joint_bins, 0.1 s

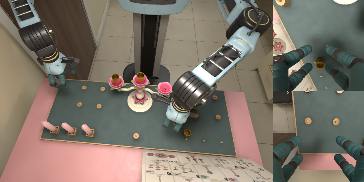R joints 84 72 -84 109 -92 90 -145, 446 -326 142, 0 0 -100, 100 4 0, 58, tips 19 -37 131, 19 37 131, -19 37 131, -19 -37 131. L joints 84 19 -83 63 83 -92 25, 577 103 131, 0 0 -100, -94 33 0, 22, tips 19 19 131, 19 -19 131, -19 -19 131, -19 19 131. Torso joints 684. Base. Camera 783 -6 696, -48 -5 -87, -9 100 -1

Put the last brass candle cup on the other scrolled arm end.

128 128 128 128 128 128 128 134 128 128 128 128 128 128 128 128 128 128 128 128 124 132 128 125 125 132 131 50 128 128 128 128 128 128 128 128 128 128 128 128 128 128 128 128
